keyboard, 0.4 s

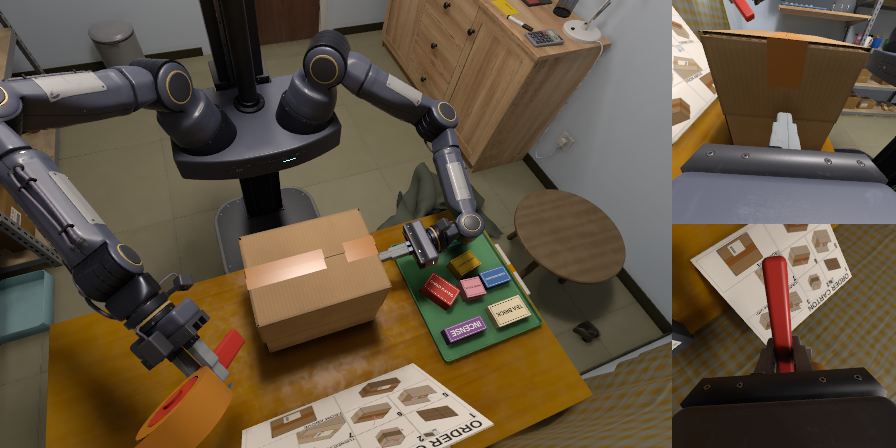R -149 609 87, 68 46 -58, 71 -63 33, 22. L 172 787 395, -93 20 -30, -30 0 95, 0. Base. Camera 918, 6 85 52, 100 -7 0

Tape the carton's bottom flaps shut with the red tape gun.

R> d50 r64 w8 k1 e4 l16 x22
